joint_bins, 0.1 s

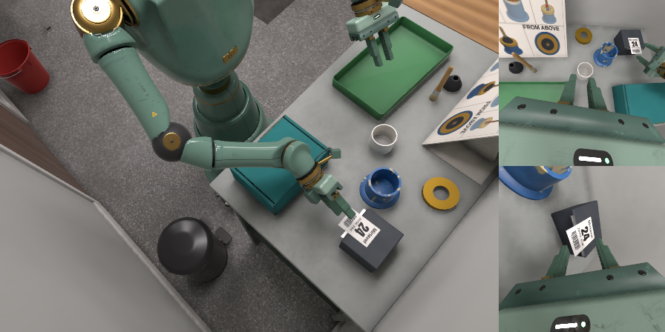R joints 61 20 -84 65 21 -53 4, 670 -134 107, 82 1 -57, 57 0 82, 50. L joints 44 42 -39 121 69 -100 66, 516 197 275, 65 -18 -74, -27 -96 0, 22. Torso joints 449. Base. Camera 757 -411 1053, -35 20 -91, 72 68 -13

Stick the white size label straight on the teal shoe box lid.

129 124 127 118 127 135 125 115 128 128 128 128 128 128 128 51 128 128 128 128
